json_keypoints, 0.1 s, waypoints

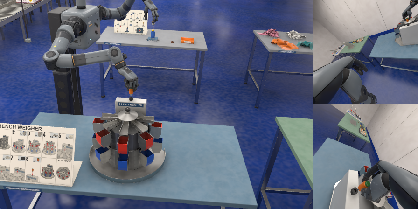R 528 -459 1098, -1 0 -100, 93 -37 -1, 4, tips 14 33 123, 25 62 125, 6 45 63, -14 43 56. L 470 281 1312, 1 1 -100, -86 51 0, 69, tips 17 -4 124, 27 -89 125, 6 -89 125, -13 -40 67. Base. Camera 924 -1870 1865, -15 85 -51, 98 20 5
{"right": {"points": [529.2, -459.6, 1218.3, 516.7, -454.6, 1098.5, 539.0, -463.7, 1098.2], "thumb": [14.3, 32.9, 122.9], "index": [24.8, 61.8, 124.7], "middle": [5.6, 45.2, 63.5], "ring": [-13.6, 42.7, 56.0]}, "left": {"points": [469.0, 279.7, 1432.4, 431.3, 303.6, 1312.5, 508.1, 258.4, 1312.4], "thumb": [17.0, -3.6, 123.7], "index": [27.4, -89.2, 124.9], "middle": [5.6, -89.2, 124.6], "ring": [-13.1, -40.5, 66.7]}, "base": [0.0, 0.0, 0.000]}

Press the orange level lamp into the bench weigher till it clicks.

{"right": {"points": [529.0, -459.0, 1216.8, 518.3, -454.9, 1096.9, 536.7, -462.5, 1096.6], "thumb": [22.5, 49.7, 117.4], "index": [23.3, 43.8, 117.3], "middle": [5.6, 45.2, 62.0], "ring": [-13.6, 43.7, 55.5]}, "left": {"points": [468.7, 279.7, 1432.7, 430.6, 303.6, 1312.8, 507.7, 258.2, 1312.6], "thumb": [17.1, -3.7, 123.6], "index": [27.6, -88.9, 124.8], "middle": [5.6, -88.9, 124.6], "ring": [-13.3, -40.2, 65.8]}, "base": [0.0, 0.0, 0.001]}
